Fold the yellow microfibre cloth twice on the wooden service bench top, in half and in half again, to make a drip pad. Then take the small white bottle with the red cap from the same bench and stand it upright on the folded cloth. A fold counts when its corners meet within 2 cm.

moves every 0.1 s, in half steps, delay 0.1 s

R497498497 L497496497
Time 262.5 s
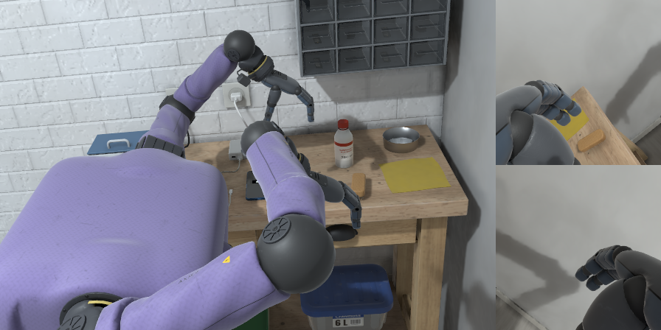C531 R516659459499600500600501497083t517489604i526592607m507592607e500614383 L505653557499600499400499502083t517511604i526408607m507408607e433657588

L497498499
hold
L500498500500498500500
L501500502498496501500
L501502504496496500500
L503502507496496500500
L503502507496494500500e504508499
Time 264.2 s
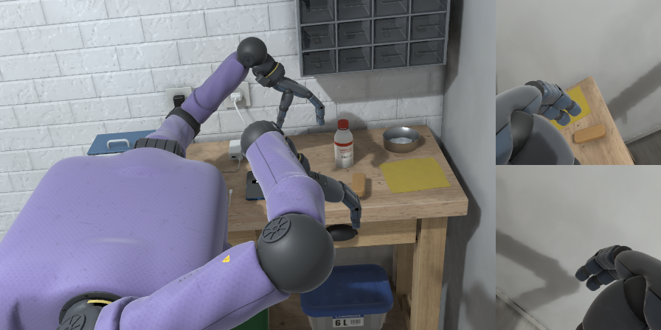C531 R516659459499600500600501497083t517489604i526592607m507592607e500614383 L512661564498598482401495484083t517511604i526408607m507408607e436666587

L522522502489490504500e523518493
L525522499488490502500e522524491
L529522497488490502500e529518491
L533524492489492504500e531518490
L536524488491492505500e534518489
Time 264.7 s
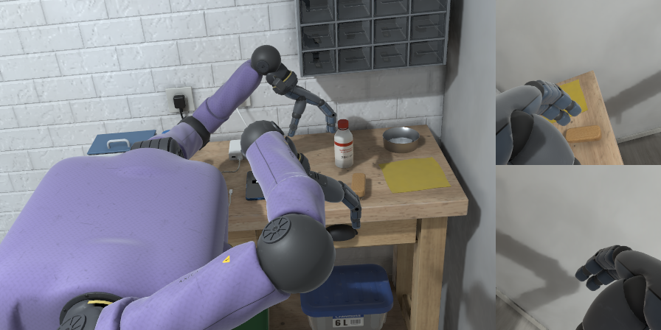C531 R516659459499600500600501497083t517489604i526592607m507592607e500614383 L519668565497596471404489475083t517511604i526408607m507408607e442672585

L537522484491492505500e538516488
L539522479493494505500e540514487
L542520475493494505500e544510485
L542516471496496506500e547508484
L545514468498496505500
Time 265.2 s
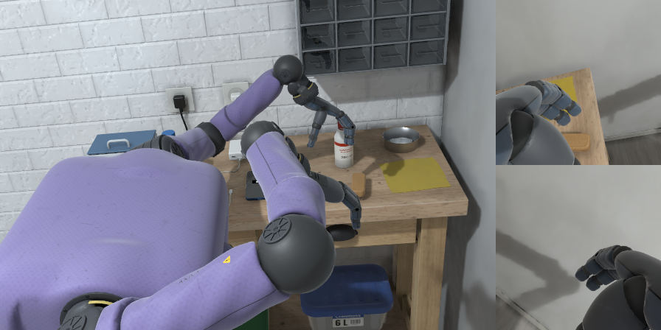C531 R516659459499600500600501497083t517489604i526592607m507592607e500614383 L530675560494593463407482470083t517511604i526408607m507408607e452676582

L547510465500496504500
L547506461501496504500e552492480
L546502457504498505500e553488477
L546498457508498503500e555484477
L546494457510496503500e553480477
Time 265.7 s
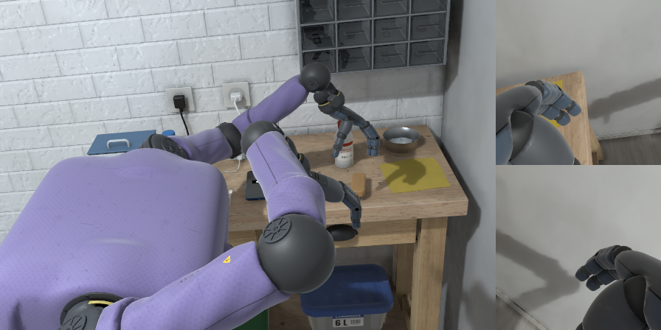C531 R516659459499600500600501497083t517489604i526592607m507592607e499614383 L543678550490592463409477467083t517511604i526408607m507408607e466675577

L544490459511496502500e551474476
L541488461513496501500e548470475
L535490463514496503500e545468477
R497498499 L531496469513496506500e544468475
L525502476512494510500e536466478
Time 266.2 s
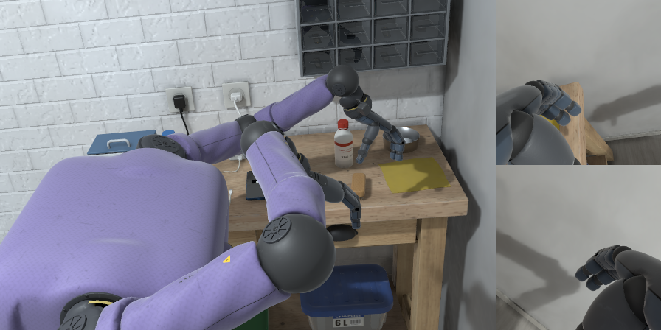C531 R516659459499600500600501497083t517489604i526592607m507592607e500614383 L556677540488596473411478461083t517511604i526408607m507408607e480667570

L519510482512492515500e533464479
L514514491513490517500e527464481
L511512496513488517500e526466479
L507508502514486514500e524466480
L507506506514486514500e519464482
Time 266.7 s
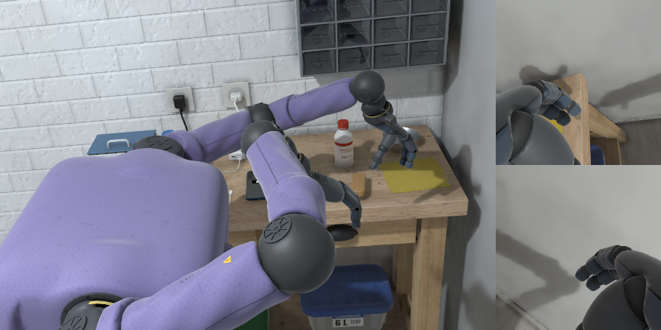C531 R516659459499600500600501497083t517489604i526592607m507592607e499614384 L561680537476596483418471451083t517511604i526408607m507408607e488658565

L506500515515484511500e517464483
L505496519516482509500e518468480
L504492522515478507500e516466481
L504488526512474504500e511464485
L505486530511468500500e508466486
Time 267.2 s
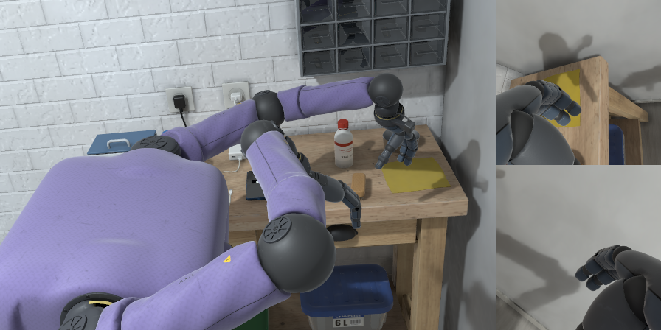C531 R516659459499600500600501497083t517489604i526592607m507592607e499614384 L563681542468595492430471434083t517511604i526408607m507408607e492648561

L507486534509464496500e506470487
L505484536508460493500e508470486
L504482537507458491500e506472487
L504480537508460488500e503478490
L502480538508460486500e503478492
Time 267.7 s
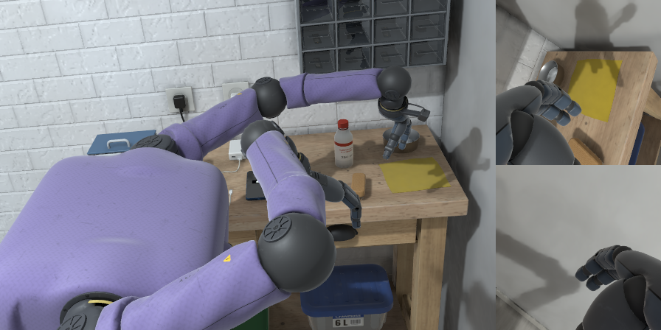C531 R516659459499600500600501497083t517489604i526592607m507592607e499614384 L565677552475596490457479412083t517511604i526408607m507408607e493639559

L501480536506462487500e502480493
L500476534506466487500e501476491
L498478533506470487500e502480493
L496478529506472489500e502486493
L495484526505476492500e504492494
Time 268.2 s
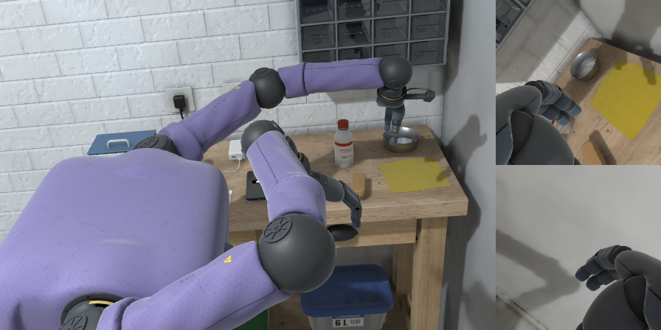C531 R516658459499600500600501497083t517489604i526592607m507592607e499614384 L567672562490599490487488402083t517511604i526408607m507408607e492633558

Re502504499 L498484522503480492500e503490492
L496482519503484492500e503488492
L494486513504488494500
L497488508502492495500
L497492503501494497500
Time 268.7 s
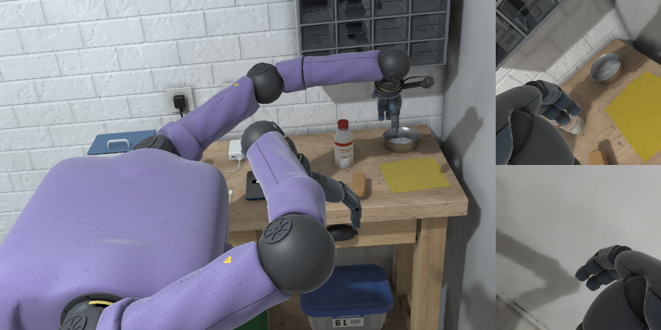C531 R516659459499600500600501497083t517489604i526592607m507592607e500614384 L567669569499600492504493400083t517511604i526408607m507408607e491630558

hold
hold
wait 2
L495496498
L494494496
L494494496
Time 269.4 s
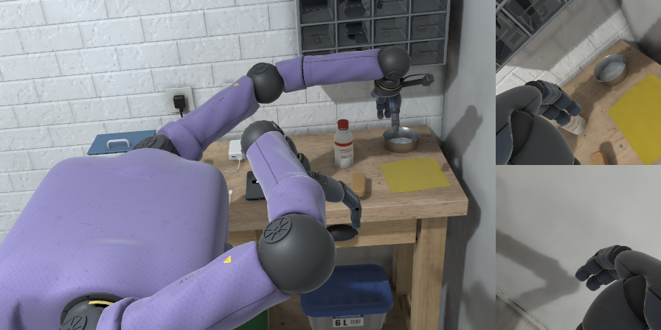C531 R516659459499600500600501497083t517489604i526592607m507592607e500614384 L567668569500600493507493400083t517511604i526408607m507408607e491630558

hold
hold
hold
R499502498e506514500 L497502497
R499514498e518540502 L499514496e511538502
R499530498e527564503 L499528498e515566507
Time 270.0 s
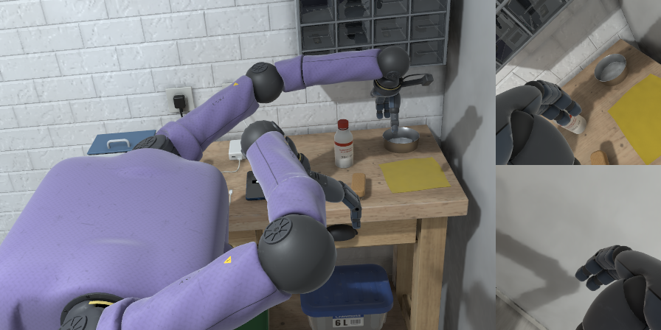C531 R516659459499600500600501497083t517489604i526592607m507592607e500615384 L566668569500600493507493400083t517511604i526408607m507408607e491630558

R501542497e529574504 L500544500e514576510
R499542498e526570505 L499544498501500502500e514570508
R497540497e524566506 L497540497e514568508
R497542497501500502500e524568506 L497540499e512570508
R499542498e524570506 L497542499e512564508
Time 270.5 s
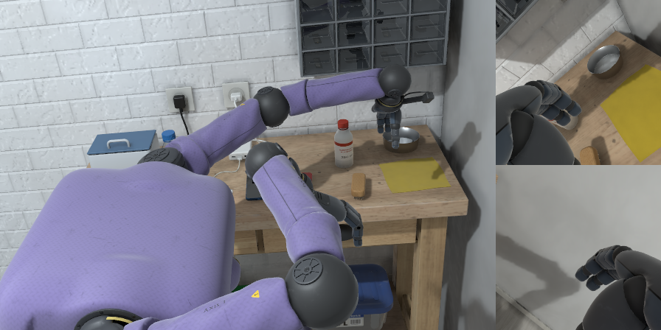C531 R517670459499600500600501497083t517489604i526592607m507592607e507633385 L567680569499600493507493400083t517511604i526408607m507408607e494649561

R499538498500500500500e522564507 L497536499e509548507
R497534497e520556507 L497532497e507536508
R495538498e521560509 L497534497e505534509
R497540499e523564509 L497538497e506536510
R497538499e521562511 L497536497e506536510
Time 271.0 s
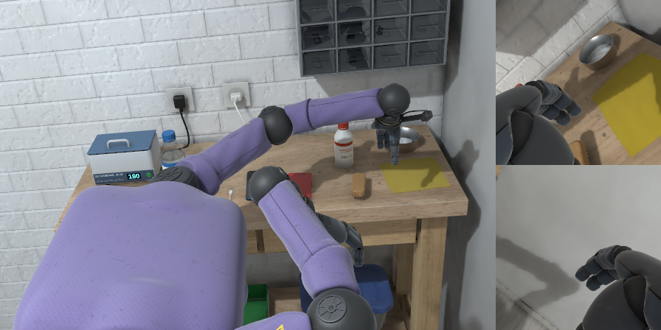C531 R517682459499600500600501497083t517489604i526592607m507592607e513650387 L567691569499600493507493400083t517511604i526408607m507408607e495662565

R495538498e521556509 L495536498e504536511
R495532498e518544508 L495530498e504536511
R495520498499500498500e512526504 L495516498499500498500e505528507
R493506498 L495502498
R493496498
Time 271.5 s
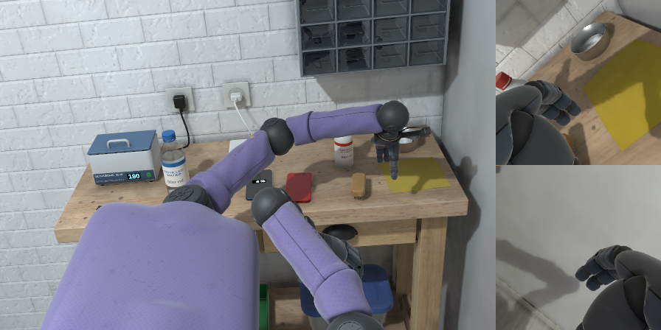C531 R517691459499600500600501497083t517489604i526592607m507592607e517662390 L567701569500600493507493400083t517511604i526408607m507408607e495671568

hold
hold
hold
L497498499
hold
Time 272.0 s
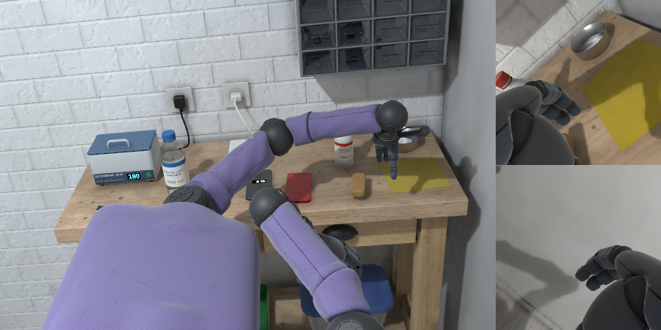C531 R516691459499600500600501497083t517489604i526592607m507592607e517662390 L566700569500600493507493400083t517511604i526408607m507408607e495671569

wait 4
Lt510497501i500504500m500504500
Lt510491501i500514501m500514501
Li500520501m500520501
Li500517502m500517502
Li500514501m500514501
Li500514501m500514501
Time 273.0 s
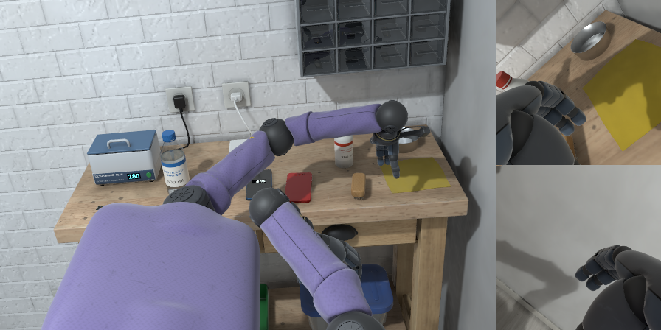C531 R516691459499600500600501497083t517489604i526592607m507592607e517662390 L566700569500600493507493400060t527502605i526426608m507426608e495671569

Li500514499m500514499
Li500514499m500514499
Li500513498m500513498
hold
hold
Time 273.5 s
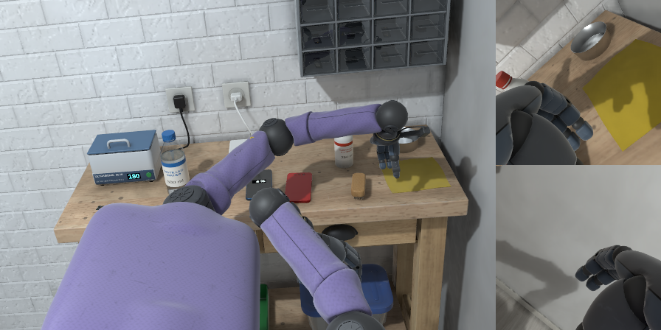C531 R516691459499600500600501497083t517489604i526592607m507592607e517662390 L566700569500600493507493400039t527502605i526447608m507447608e495671569

hold
L510508505e511494489
L525520510e517492483
L534526515
L536528516
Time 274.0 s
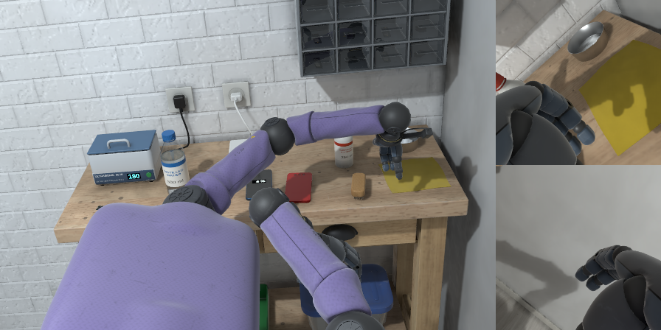C531 R516691459499600500600501497083t517489604i526592607m507592607e517662390 L569703570500600493507493400034t527502605i526452607m507452607e496670567

L536530516
L538530515
L538530515
L538530515
L531528514
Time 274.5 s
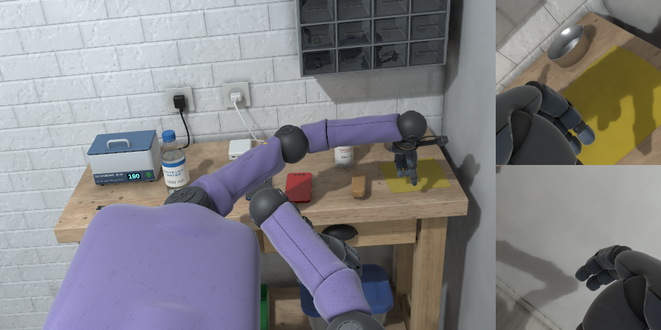C531 R516691459499600500600501497083t517489604i526592607m507592607e517662390 L580712575500600492507492401034t527502605i526452607m507452607e504673560

L524528512
L513524506
L504520500
L499516498
L497514497
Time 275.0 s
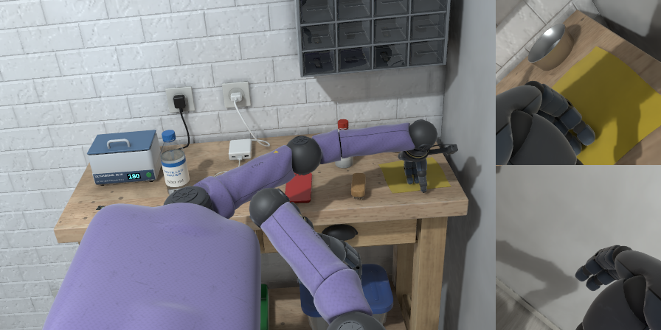C531 R516691459499600500600501497083t517489604i526592607m507592607e517662390 L586720579500600493507493400034t527502605i526452606m507452606e510677553

L497514497
L498514494
hold
hold
L494506479498504501500
L490502463498506501500
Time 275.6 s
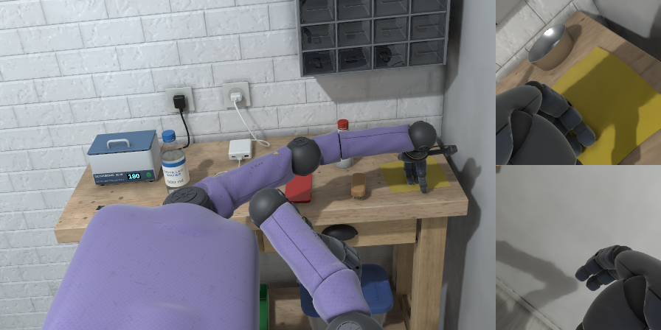C531 R516691459499600500600501497083t517489604i526592607m507592607e518662390 L586720579501600493507493400032t527502605i526454605m507454605e510677553

L487500456500508500500
L486500452500508500500
L487502454503506501500e497496503
L487502456507506502500
L490502463517504500500
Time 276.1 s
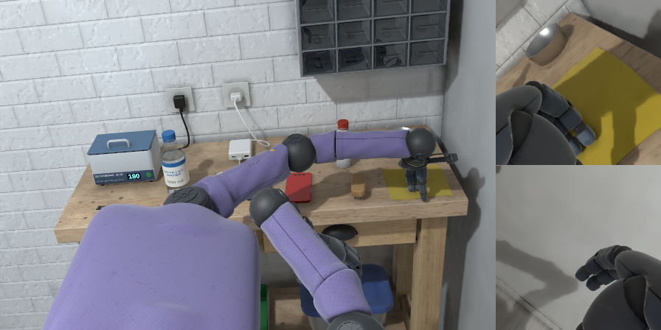C531 R516691459499600500600501497083t517489604i526592607m507592607e517662390 L584720569500600494501494400033t527502605i526453606m507453606e507677557

L493504471530502499500
L494504474536500499500
L493506477536500499500
L493506477535500502500
L493506477535500502500
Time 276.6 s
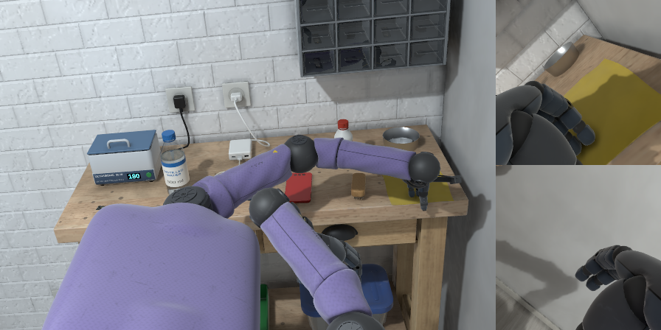C531 R516691459499600500600501497083t517489604i526592607m507592607e517662390 L583720563501598520499520402034t527502605i526452607m507452607e509677554

L493506477536500499500
L492506479536500499500e521506466
L492506479536498499500e524510461
L494506479536498499500
L493506481532500501500
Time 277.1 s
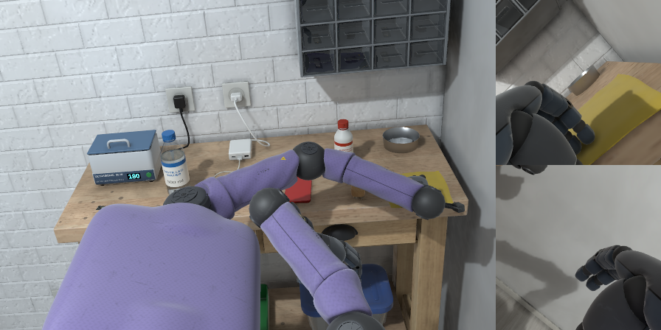C531 R516691459499600500600501497083t517489604i526592607m507592607e517662390 L582721558501586551499551414035t527502605i526451607m507451607e514679547

L494504485526500501500e515504466
L495502491515500501500e513496472
L496500495506500500500
hold
hold
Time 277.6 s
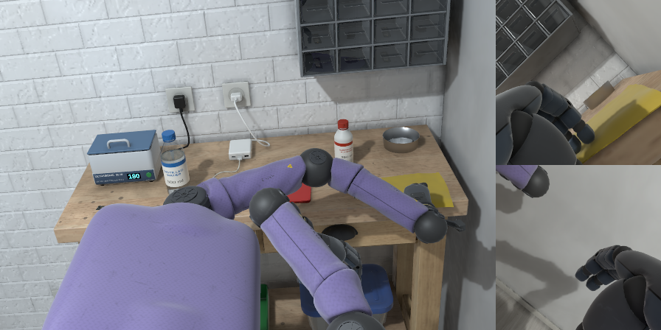C531 R516691459499600500600501497083t517489604i526592607m507592607e517662390 L582722556501574567499567426036t527502605i526450607m507450607e517679541

Lt500489500
Lt499476500
Lt498474501
Lt499478500
Lt500483499
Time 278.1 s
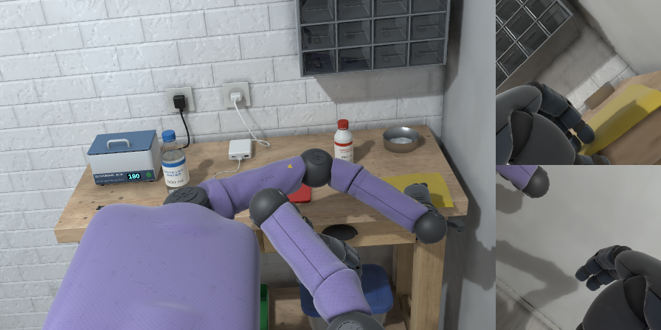C531 R516691459499600500600501497083t517489604i526592607m507592607e517662390 L582722556501574567499567426014t525479606i526450607m507450607e517679541

hold
hold
hold
hold
hold
L495488504490506495500
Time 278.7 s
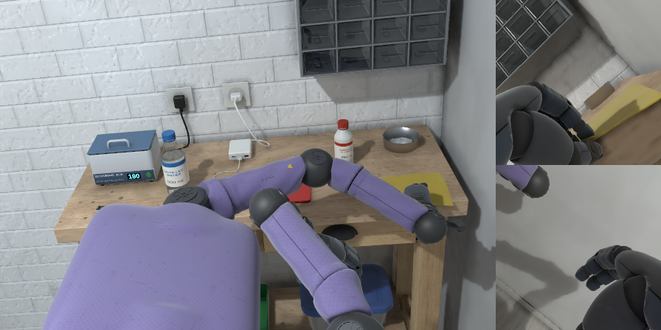C531 R516691459499600500600501497083t517489604i526592607m507592607e517662390 L582722556501574567499567426002t526468606i526450607m507450607e517679541

L495476510479510489500
L494470517472508489500
L496474517468504495500t500497499
L498478518467500498500t500498499
L499482520466500500500
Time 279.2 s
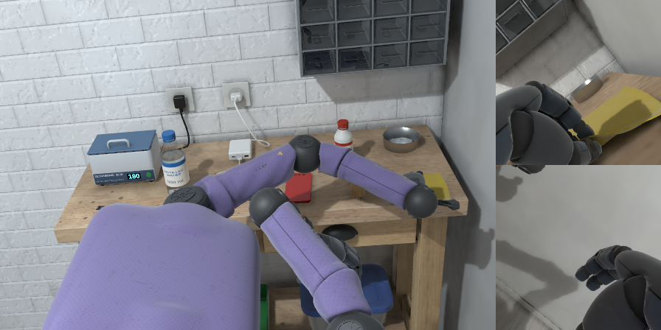C531 R516691459499600500600501497083t517489604i526592607m507592607e517662390 L582717559509587548499549413000t526467605i526451607m507451607e511675550

L499486520466500500500
L496488519466500500500
L498492516466500500500
L498492518466500500500e487494516
L499494520468500499500
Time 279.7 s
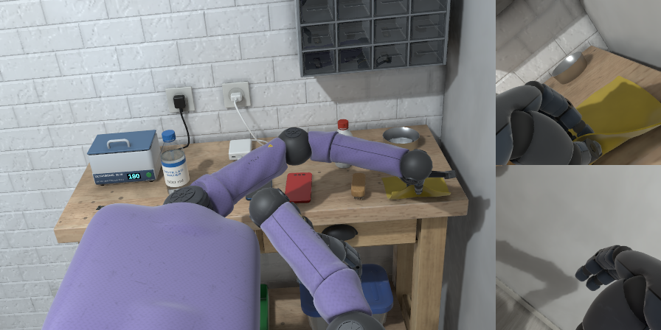C531 R516691459499600500600501497083t517489604i526592607m507592607e517662390 L582716564509598518499518402000t526467605i526451607m507451607e506673558

L498494522468500499500
L499494524466500500500
L499496524466500500500
L498498529468500499500
L498498535468500499500
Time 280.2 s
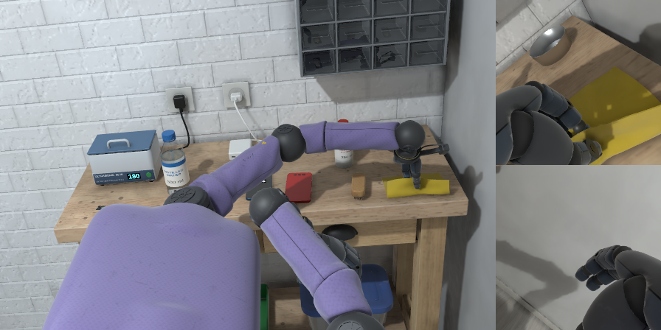C531 R516691459499600500600501497083t517489604i526592607m507592607e517662390 L582715570509599487499487401000t526467605i526451607m507451607e502673563

L499500541470500501500
L500502545475498501500
L501502542483498500500
L499504537491500499500
L498504533
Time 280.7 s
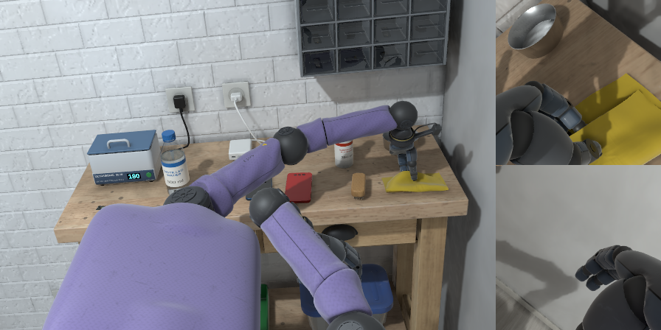C531 R516691459499600500600501497083t517489604i526592607m507592607e517662390 L583716581508593465500464407000t526467605i526451607m507451607e503675562

L499504530
L498504529
L497504525502498499500
L496500512
L496498501
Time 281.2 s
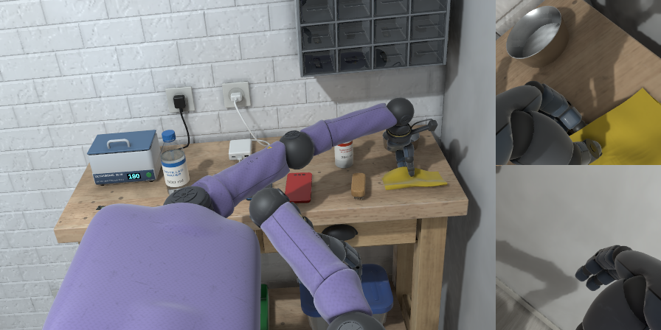C531 R516691459499600500600501497083t517489604i526592607m507592607e518662390 L584718589509593464501464407000t526467605i526451607m507451607e506676558

L495496498
hold
hold
L492492486500494500500
L490488478500490500500
L489494483500490500500
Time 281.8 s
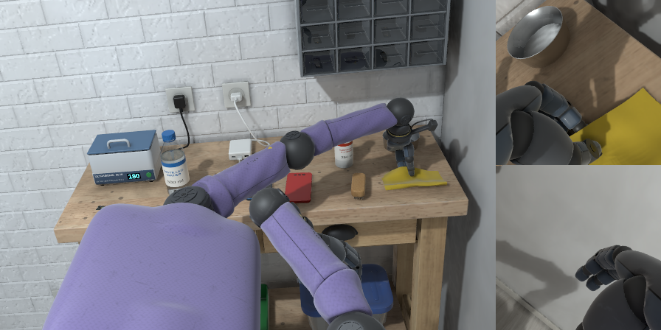C531 R516691459499600500600501497083t517489604i526592607m507592607e518662390 L584718588510593464502464407000t526467605i526451607m507451607e506676558

L492502490500492500500
hold
hold
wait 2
Lt500507501
Lt501521501
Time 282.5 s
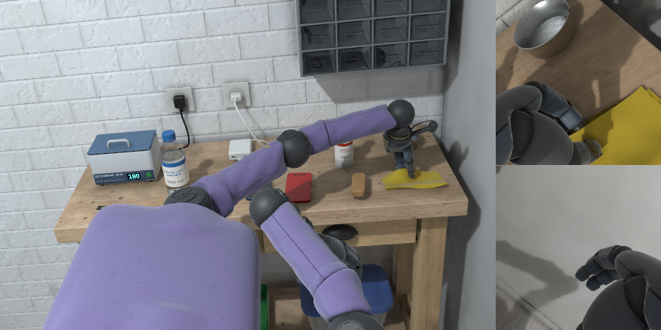C531 R516691459499600500600501497083t517489604i526592607m507592607e518662390 L583718587512593465508464407000t526467605i526451607m507451607e504676560

Lt502529501
Lt501528500
hold
Lt500509499
hold
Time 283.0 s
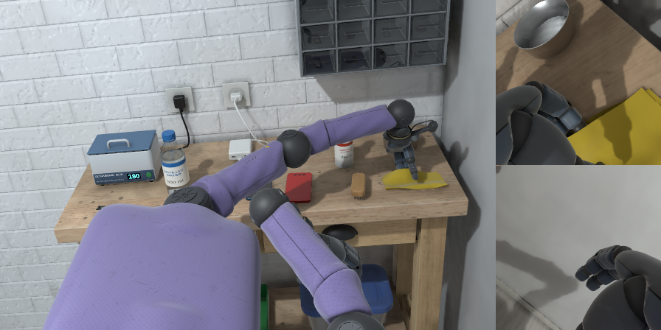C531 R516691459499600500600501497083t517489604i526592607m507592607e518662390 L583718587511593465508464407031t527498606i526452607m507452607e504676560

hold
hold
L494494513509500501500
L493490526518502502500
L493480526522510500500
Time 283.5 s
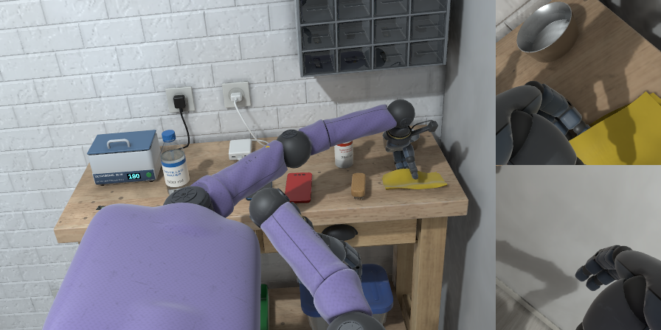C531 R516691459499600500600501497083t517489604i526592607m507592607e518662390 L583718589511594469508468405034t527501606i526452607m507452607e505676560

L494472519521520498500e489486511
L495468510518528497500
L494466502515532499500
L493474498511534500500
L492480497508534499500
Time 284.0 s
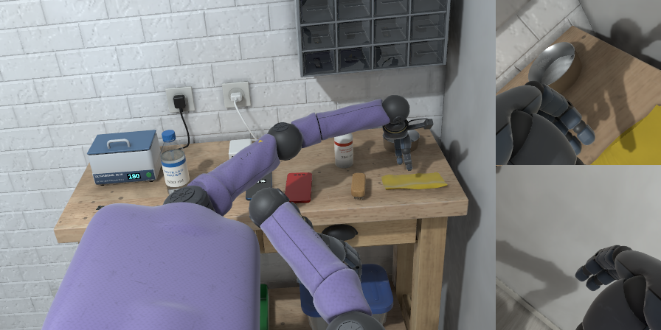C531 R516691459499600500600501497083t517489604i526592607m507592607e517662390 L582711593506598483485484402034t527501606i526452607m507452607e500672565

L491486493506534498500
L490492491504536499500
L488496492503536501500
L488496492503534501500
L490496491504536499500
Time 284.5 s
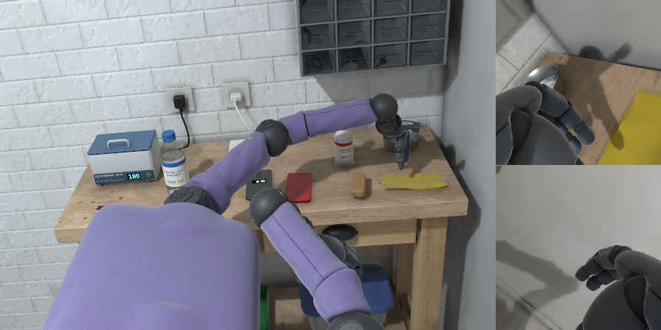C531 R516691459499600500600501497083t517489604i526592607m507592607e517662390 L580710592501599486454488412034t527501606i526452607m507452607e492673571

L489496489504536499500
L488498490503536501500e481500512
L488498490503536501500
L488496492502534499500
L490496491502534499500
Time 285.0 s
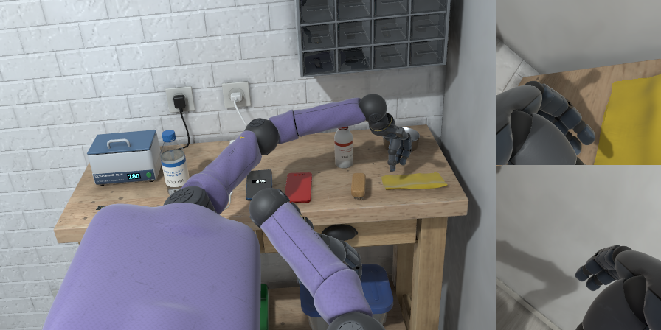C531 R516691459499600500600501497083t517489604i526592607m507592607e518662390 L577710590497599489427491432034t527501606i526452607m507452607e486674576

L490496491504536499500
L489496489504536500500
L488496490503536501500
L488498492502536499500
L488498492504534499500
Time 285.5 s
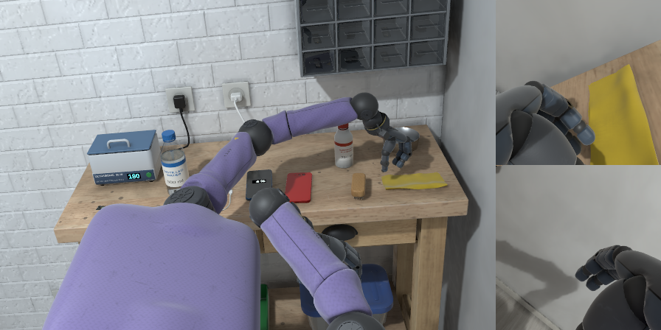C531 R516691459499600500600501497083t517489604i526592607m507592607e518662390 L575710588494600493409492460034t527501606i526452607m507452607e481676579

L488498490504534500500
L489496489503536501500
L490496491502536499500
L490496491502532499500
L489496494503526501500
